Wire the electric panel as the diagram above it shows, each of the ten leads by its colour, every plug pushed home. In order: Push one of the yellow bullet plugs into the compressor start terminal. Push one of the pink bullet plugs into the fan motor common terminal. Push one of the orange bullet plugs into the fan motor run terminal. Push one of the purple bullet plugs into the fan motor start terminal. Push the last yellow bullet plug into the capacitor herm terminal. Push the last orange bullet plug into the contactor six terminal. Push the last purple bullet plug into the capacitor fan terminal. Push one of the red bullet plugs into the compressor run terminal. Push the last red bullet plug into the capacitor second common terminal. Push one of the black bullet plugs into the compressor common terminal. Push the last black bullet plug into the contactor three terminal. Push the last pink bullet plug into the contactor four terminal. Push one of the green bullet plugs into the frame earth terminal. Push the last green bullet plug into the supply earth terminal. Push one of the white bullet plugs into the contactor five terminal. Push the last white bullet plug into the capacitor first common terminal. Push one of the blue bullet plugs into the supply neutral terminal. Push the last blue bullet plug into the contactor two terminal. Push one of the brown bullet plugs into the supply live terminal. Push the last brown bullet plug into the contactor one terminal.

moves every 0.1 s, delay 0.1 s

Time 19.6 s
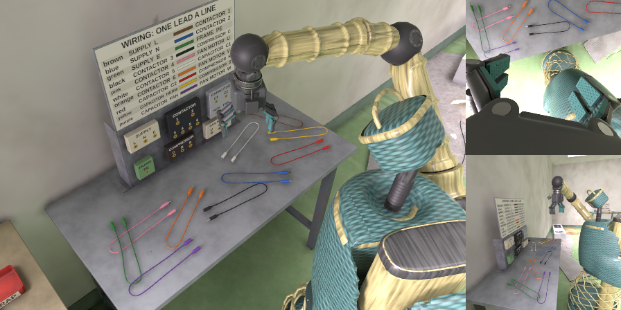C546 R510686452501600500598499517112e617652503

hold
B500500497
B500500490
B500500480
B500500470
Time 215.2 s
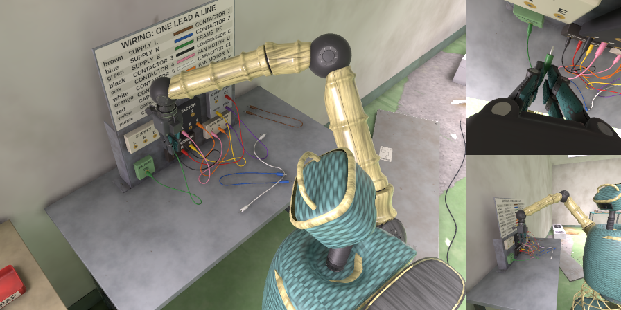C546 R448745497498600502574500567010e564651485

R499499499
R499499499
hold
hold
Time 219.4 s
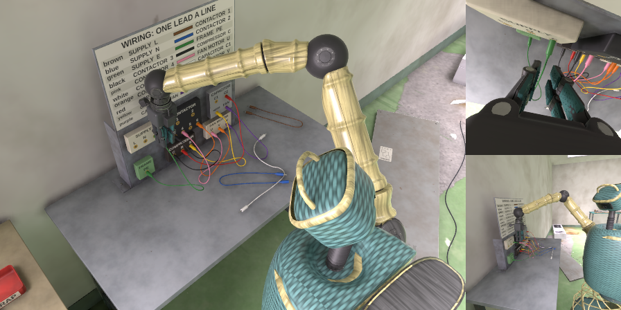C546 R450738497495600506576500565027e566648482

R550496501499516499500e542482493
R550502522499521499500e538489498
R547505536499524499500e533493500
R545505541499525499500e529495501
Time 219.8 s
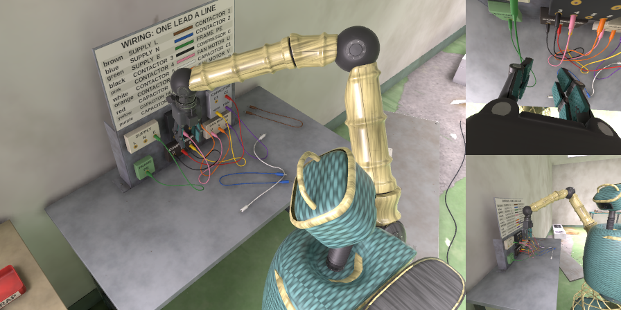C546 R468738505496600507591500542048e583642480

R544504542499526499500e527496501
R545505542499526499500e525497500
R545506543499526499500e524498500
R544506542499525499500e521499500
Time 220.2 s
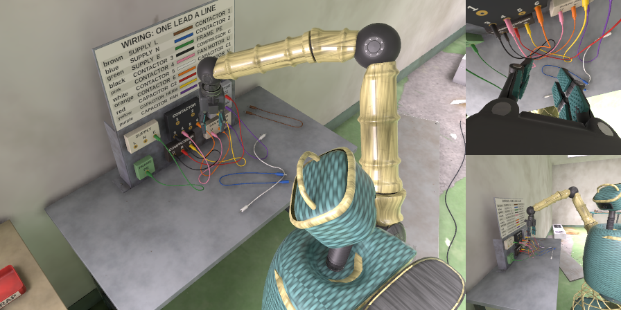C546 R488740522499600505600501505048e595641480

R544505542500525499500e520499500
R544505541500525499500e518499500
R544505541499525499500e516500500
R544505542499525499500e515501501
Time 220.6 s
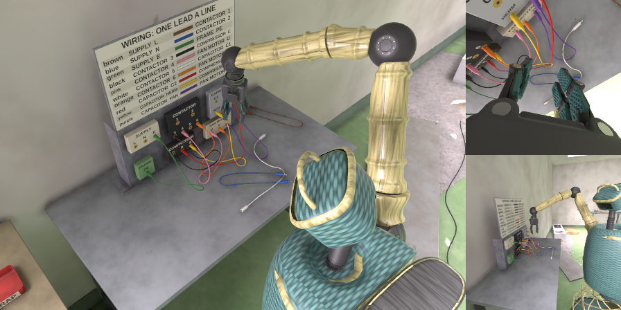C546 R510743542501600503593500464048e603641481

R544508541500525499500e513502502
R539518537500523500500e508504506
R533530532500520500500e502507511
R523545523500514499500e496511515
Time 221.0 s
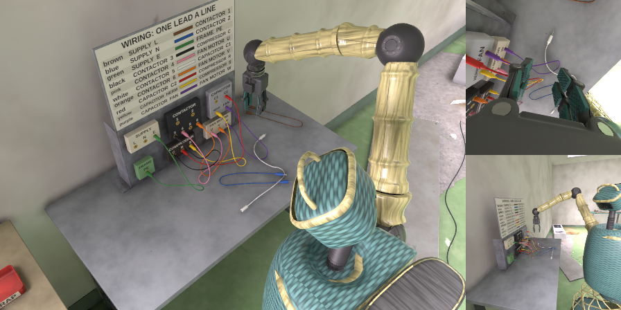C546 R526752557502600502577500436048e608643484

R514555513501508499500e490514518
R506558506e486514519
R502555501501501500500e484514519
R500544500e486512515
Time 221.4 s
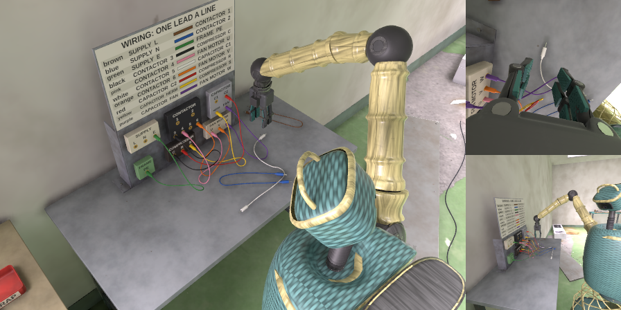C546 R529777559503600502573500432048e603649492

R500531499e490510511
R499514499e495505505
Re498501502
R499499499
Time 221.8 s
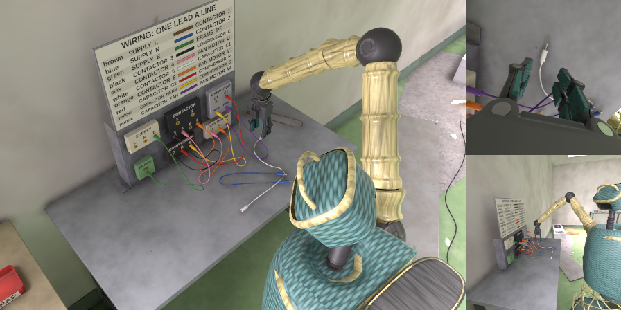C546 R529782559502600503574500432048e600652495

hold
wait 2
R500499500
hold
hold
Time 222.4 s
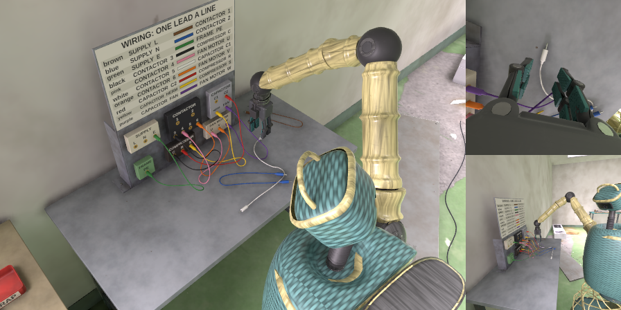C546 R529782560502600503574500432048e600652495

hold
R500508500500499500475
R501518501
R500524502
R499524502500499500500
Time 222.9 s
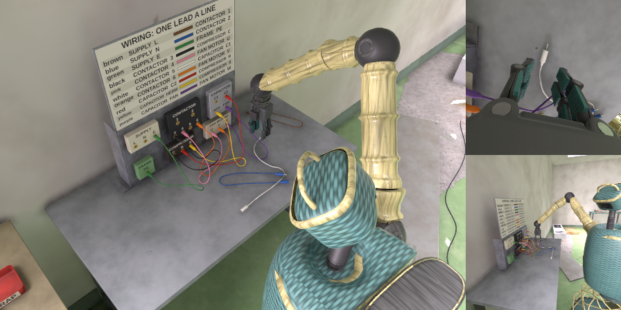C546 R529787560502600503574500433025e598654498

R499519501
R500514500e497508507
R500509499
R499506499
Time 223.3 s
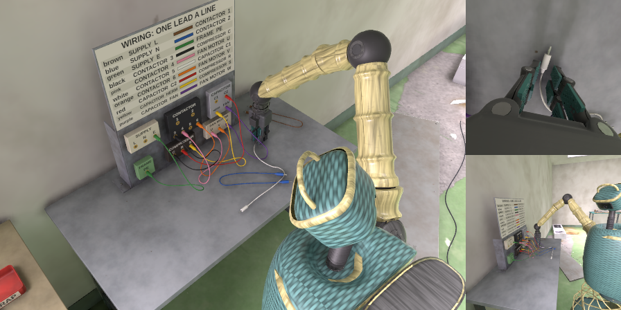C546 R529795560502600503575500434023e596658501

hold
hold
hold
R500501500500500500477
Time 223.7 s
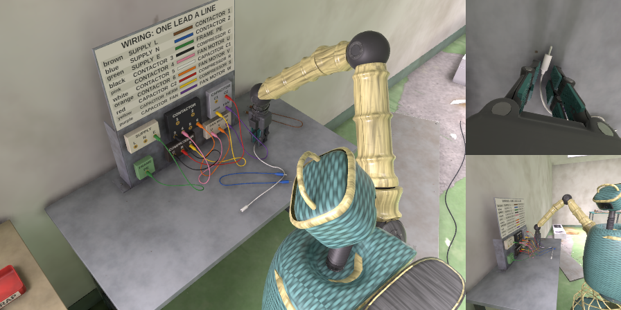C546 R529796560502600503575500434023e596658501

hold
hold
hold
R500498500
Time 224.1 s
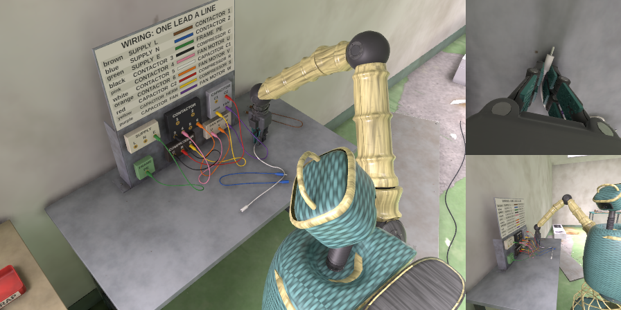C546 R529796560502600503575500434010e595658501

R500487500
R501473500
R501457499e517485485
R499446499e519483482
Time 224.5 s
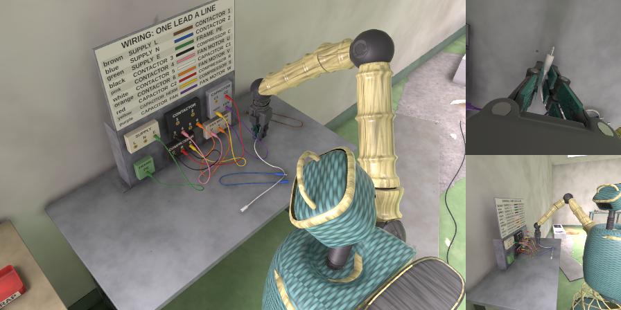C546 R529786560502600503575500434010e600654497

R498442498500499500500e517482480
R498441496500498499500e516483479
R497439491500496499500e516483477
R497436487500494499500e517482475
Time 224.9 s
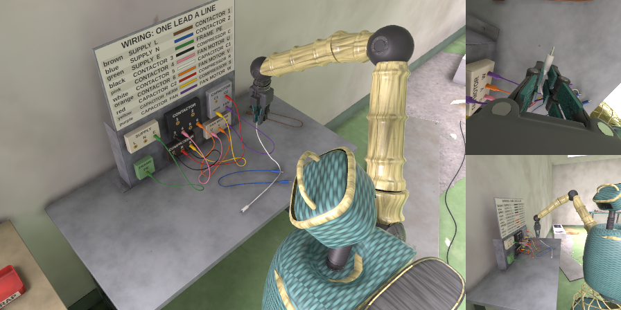C546 R528760558502600503577500436010e607646487

R495434483500493500500e516482474
R494434482500493500500e514484475
R493434481500492499500e512486476
R494434481500492499500e510488478
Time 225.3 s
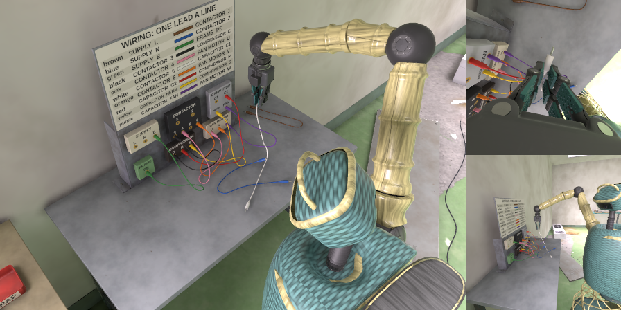C546 R525728550502600505584501446010e614638476

R494433481499492499500e508489479
R493433481500492499500e505490481
R493435482500492499500e503491482
R493434481500492500500e501492483
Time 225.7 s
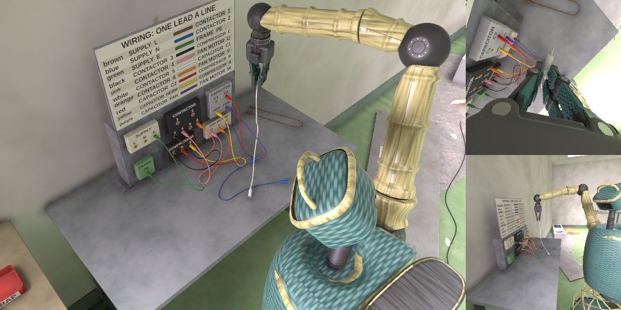C546 R523703543502600505589500455010e617634467

R493434481500492500500e498492484
R494434482500492499500e495493486
R494435483500491499500e493494488
R499435486500491500500e494495490
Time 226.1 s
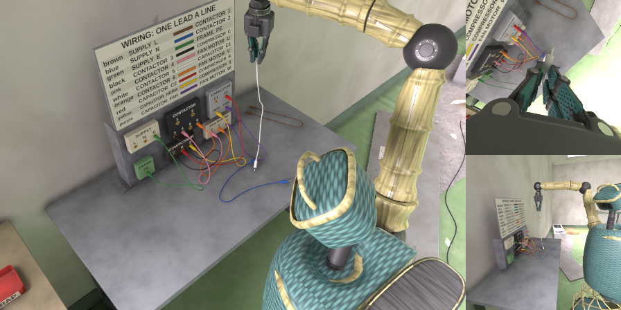C546 R520675535502600506594500467010e615631460

R513440497500489500500e501499497
R528449510501488500500e510503505
R542473526501489499500e521508513
R550496537500490499500e530514520
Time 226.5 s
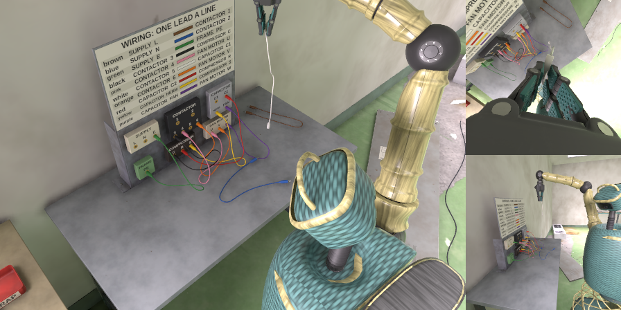C546 R531654538501600507599500483010e620632461

R552513542500491500500e536519524
R551521542501492500500e538522525
R550526540501492499500e538524525
R548529538501492499500e537526524
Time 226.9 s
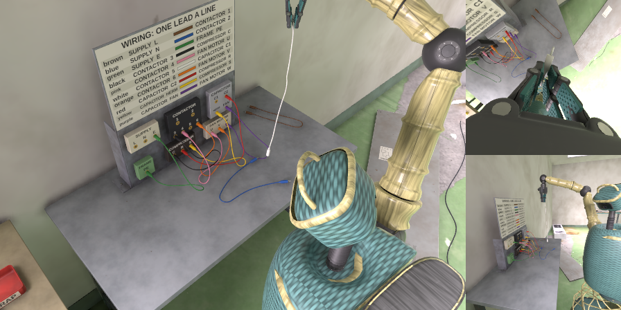C546 R554661555500600507600500496010e636641472

R547533537501492500500e538529523
R545538536501492500500e537530522
R540544532501491499500e535532521
R530549525501490499500e533532519
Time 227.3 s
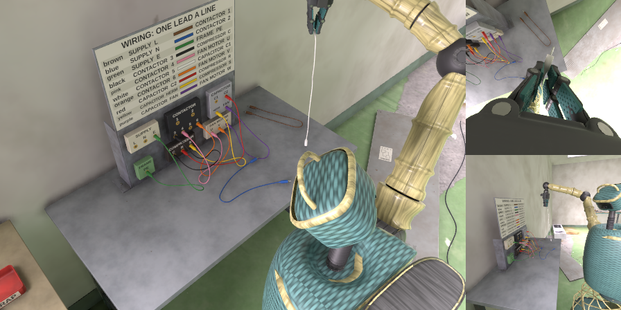C546 R574678571499600508600500509010e653654481

R508553510501489500500e526527514
R486553494501488500500e517519510
R467545479501489500500e505510507
R455535470501491500500e497505508
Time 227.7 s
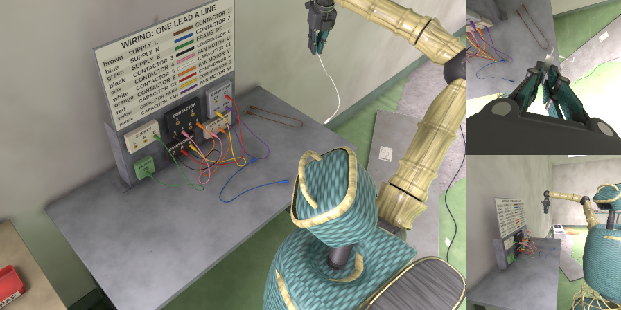C546 R571701571498600509597500525010e660663486

R451530466501492500500e497516520
R451530467500492501500e498531533
R455531471499493502500e493528530
R455531470499493502500e485511519
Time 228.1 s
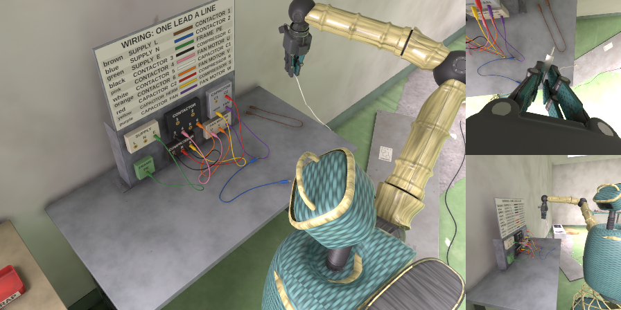C546 R550715557497600510593499536010e658671496

R451528466500493501500e478497511
R448528464500492501500e472492509
R448529466500492501500e470493508
R451530468500492501500e468493508
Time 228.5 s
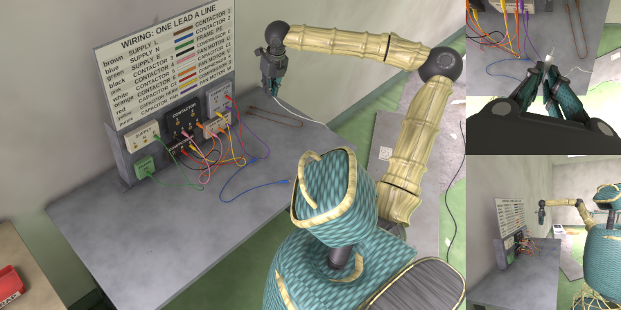C546 R528727543496599510588499547010e646668501

R454531469500493501500e465493509
R453530468500493501500e462494508
R451529467500493501500e459494507
R451530468500493501500e456495507
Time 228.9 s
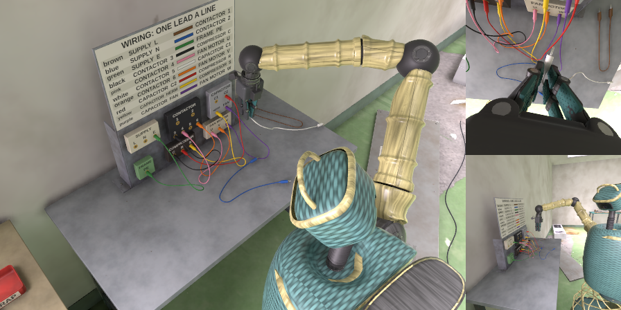C546 R508741530495599510583499556010e629665504

R452530468500492502500e453496507
R452530470500492502500e452496504
R453528481500494501500e449495500
R456525495500496501500
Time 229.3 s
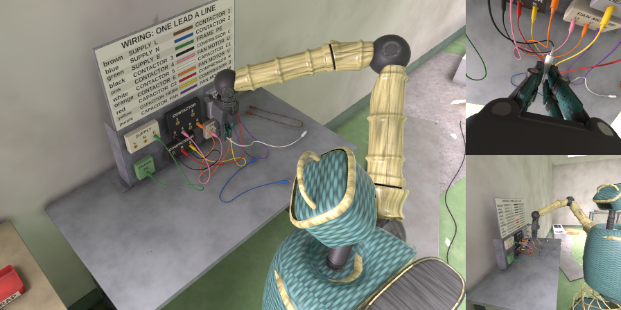C546 R488754519493599510576499565010e607663506

R465518508
R476511514499499501500
R488504511
R495501504
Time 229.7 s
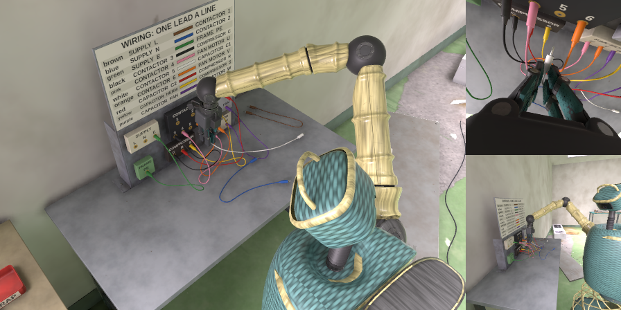C546 R477760523492599508574500567010e596665508

hold
hold
hold
R493500506501500501500
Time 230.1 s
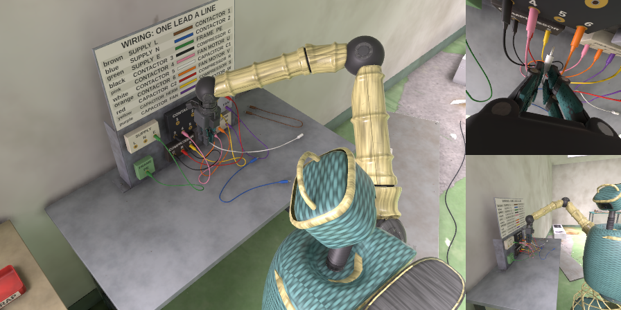C546 R476760523492599509574500567010e595665508

R487501511502500501500e491504503
R488502511
R492501508501500501500
R494499506
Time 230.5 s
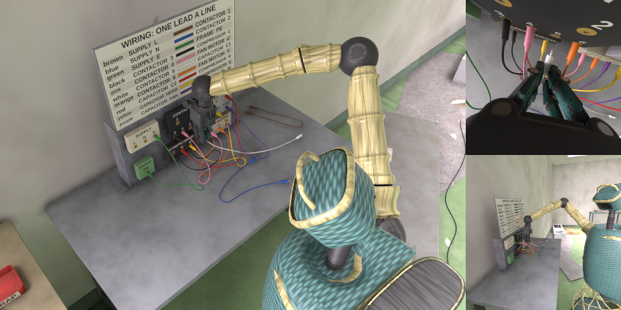C546 R472760527491599510574500567010e592667509

R494499506
R493500507
R493500505
R495500504
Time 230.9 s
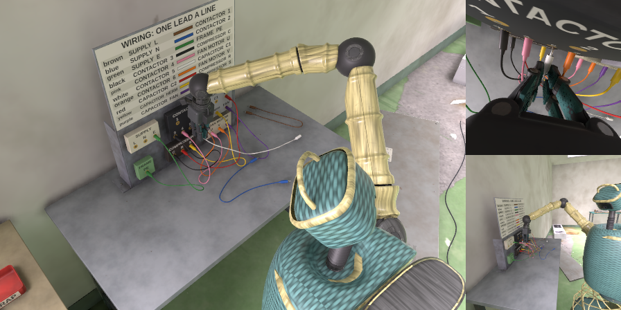C546 R470760529491599510574500567010e589667509

hold
R495500504
hold
R496499503
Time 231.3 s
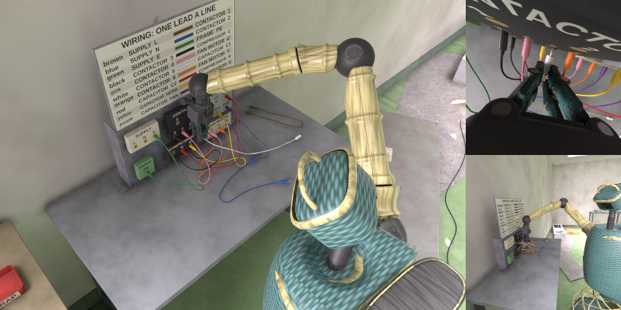C546 R470760529492599510574500567010e589667509

R499499499
R502499496
R503501496e505501501
R503502498
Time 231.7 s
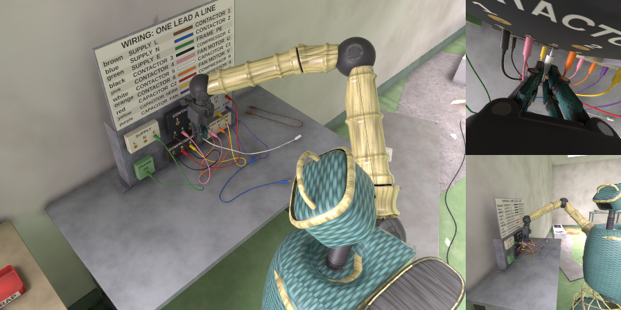C546 R471761528490599511574500567010e590667509

R500502502
R497501503
R496500503
R497500503
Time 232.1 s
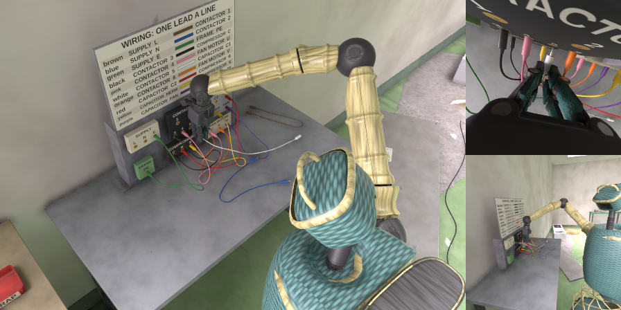C546 R470761529491599510574500567010e590668510

R498500502
hold
hold
hold
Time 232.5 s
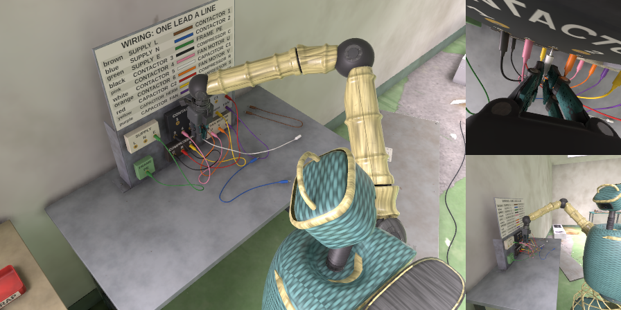C546 R470761529490599510574500568010e589668510

hold
R499498503
hold
R498497504
R498497504
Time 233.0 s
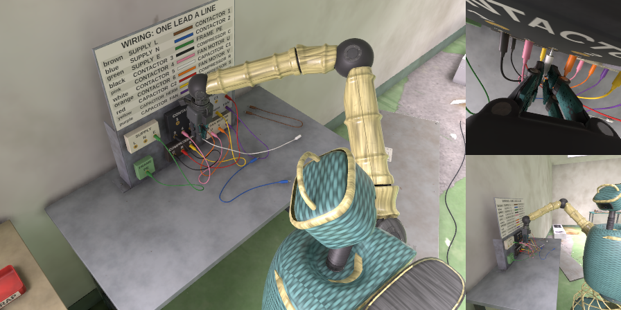C546 R469761530491599510574500568010e589668510

R498497504
hold
R498497503
hold
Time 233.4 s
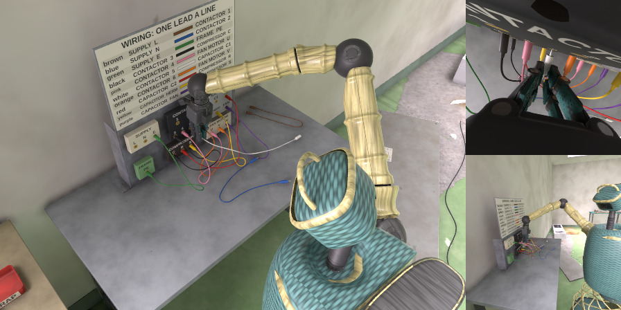C546 R469761530491599509574500567010e588668510

hold
R496497504503501503500
R495497506505501504500
R493497508
R491497511
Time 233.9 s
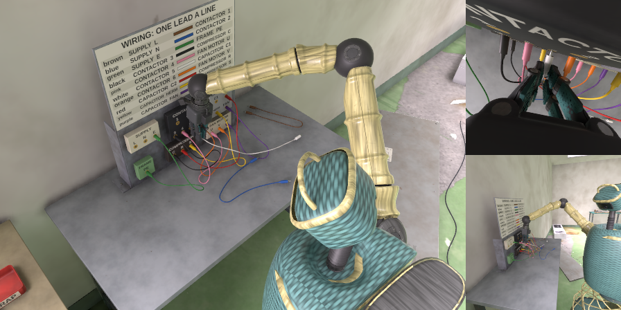C546 R469761530490599512574500567010e588667509

hold
hold
hold
R499500502
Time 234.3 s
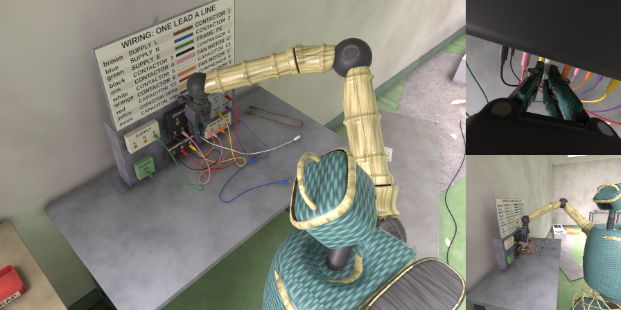C546 R467760532489599512574500567010e587668509

R501500500e506500501
Re506500502
R502499500
hold
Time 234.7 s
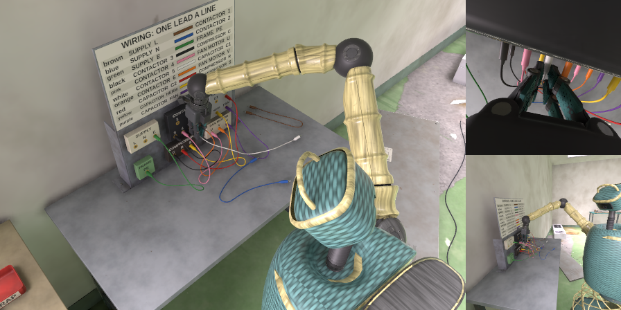C546 R467761532488598513574500567010e589668510

hold
R502499500500501501510
hold
hold
